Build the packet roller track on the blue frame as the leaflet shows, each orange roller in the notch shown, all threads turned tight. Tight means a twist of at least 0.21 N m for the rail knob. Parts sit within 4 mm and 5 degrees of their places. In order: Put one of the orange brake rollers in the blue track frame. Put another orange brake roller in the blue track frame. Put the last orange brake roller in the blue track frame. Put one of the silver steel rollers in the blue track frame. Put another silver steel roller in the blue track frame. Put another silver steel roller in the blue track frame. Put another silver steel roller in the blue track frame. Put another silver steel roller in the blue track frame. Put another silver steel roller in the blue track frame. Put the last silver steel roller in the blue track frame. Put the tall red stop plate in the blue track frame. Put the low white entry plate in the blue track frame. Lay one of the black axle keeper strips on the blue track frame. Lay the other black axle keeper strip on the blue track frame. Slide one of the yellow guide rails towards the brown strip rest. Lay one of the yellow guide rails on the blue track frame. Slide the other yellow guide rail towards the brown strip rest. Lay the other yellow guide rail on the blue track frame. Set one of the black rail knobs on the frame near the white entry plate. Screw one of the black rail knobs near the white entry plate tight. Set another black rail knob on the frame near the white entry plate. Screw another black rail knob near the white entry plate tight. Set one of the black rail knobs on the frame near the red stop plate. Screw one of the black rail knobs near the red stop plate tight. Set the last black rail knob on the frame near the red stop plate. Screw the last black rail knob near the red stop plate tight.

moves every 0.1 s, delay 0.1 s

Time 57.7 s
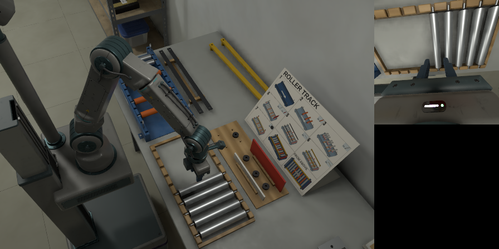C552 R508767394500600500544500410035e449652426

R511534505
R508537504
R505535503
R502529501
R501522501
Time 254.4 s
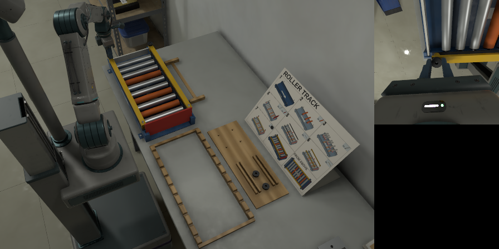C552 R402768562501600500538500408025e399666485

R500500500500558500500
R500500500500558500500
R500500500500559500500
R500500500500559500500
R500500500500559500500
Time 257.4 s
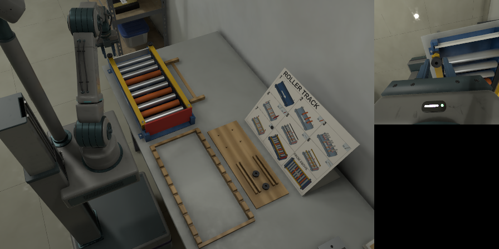C552 R402768562501600500590499544034e411666486

R500500500500441500500
R500500500500441500500
R500500500500442500500
R501500499500442500500
R500499499500441500500
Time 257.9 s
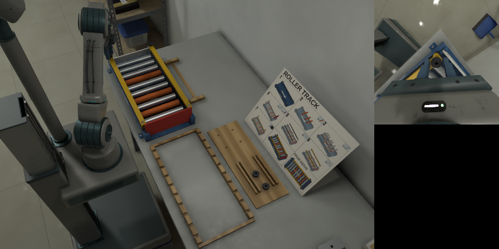C552 R402768563501600500508500600034e419667487

R500500500500441500500
R500500500500442500500
R500500500500442500500
R500499500500442500500e514506502
R500500500500441500500
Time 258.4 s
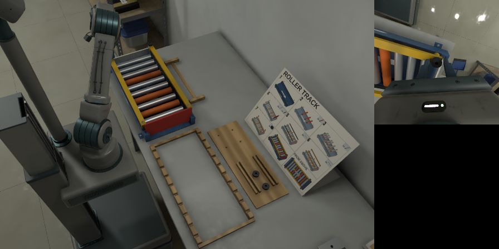C552 R402768562500600500418500557034e428669488

R500500500500449500485
R501500499500487500500
R500500500500530500500
R500500500500554500500
R500500500500559500500
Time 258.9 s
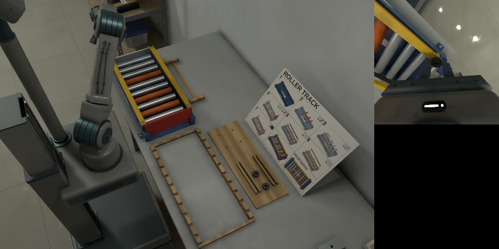C552 R402768562500600500407500537027e431670489

R500500500500559500490
R500500500500559500500
R500500500500559500500
R500500500500559500500
R500500500500559500500
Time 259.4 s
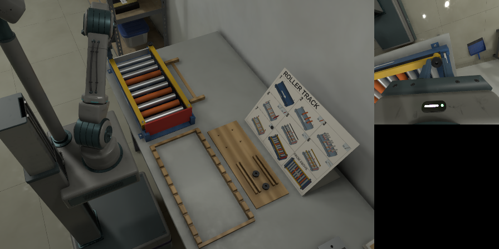C552 R402768562500600500485500599027e423668488

R500500500500559500500e480496498
R500500500500558500500
R500500500500558500500
R500500500500559500500
R500500500500559500500
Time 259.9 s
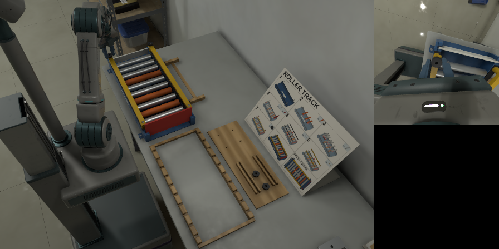C552 R402768562500600500578500563027e414666487

R500500500500559500500
R500500500500559500500
R500500500500558500500
R500500500500558500500
R500500500500559500500e481501498
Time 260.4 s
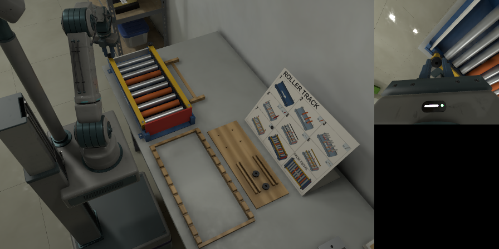C552 R402768562500600500594499466027e406666486

R500500500500559500500
R500500500500559500500
R500500500500558500500
R500500500500558500500
R500500500500559500500
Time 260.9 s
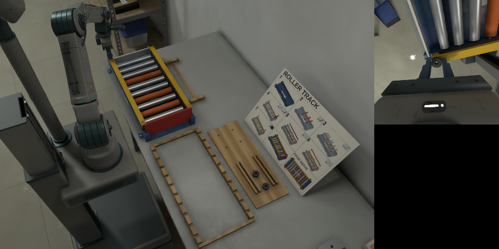C552 R402768562500600500508500400027e396667485

R501500500500559500500
R501500500500559499500e479506499
R501500500500559499500
R500500500500559500500
R500500500500558500500
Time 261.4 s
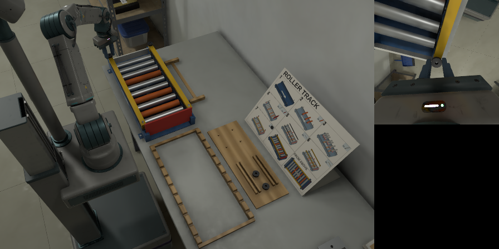C552 R402768563501600500424501435027e388669485

R500500499500554500500
R500500500500536500500
hold
hold
hold
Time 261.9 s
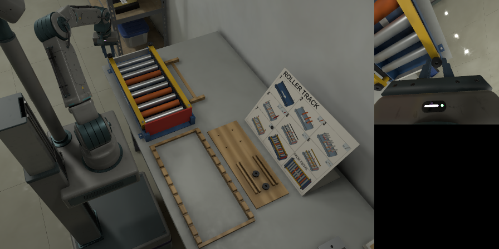C552 R402768563501600500400501491027e382671485

R500500499500477500510
R500500499500454500507
R500500499500442500500e515494500
R500500500500441500500
R500500500500441500500
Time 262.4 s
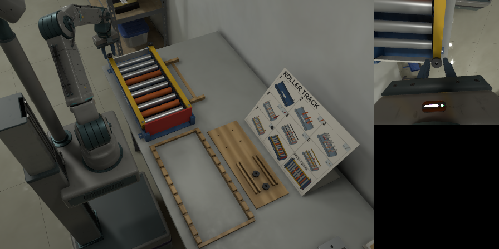C552 R402768562501600500431500428034e388669485

R501500500500441500500
R501500500500442500500
R500499500500442500500
R500499500500441500500
R500500500500441500500
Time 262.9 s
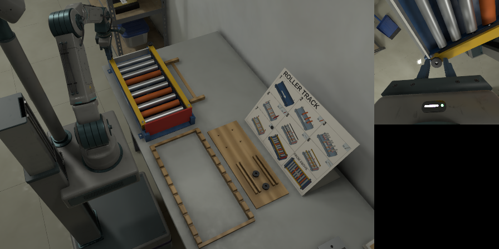C552 R402768562501600500516500401034e395667485

R500500500500442500500
R500500500500442500500
R500500499500441500500
R500500499500441500500e513499502
R500500500499442500500
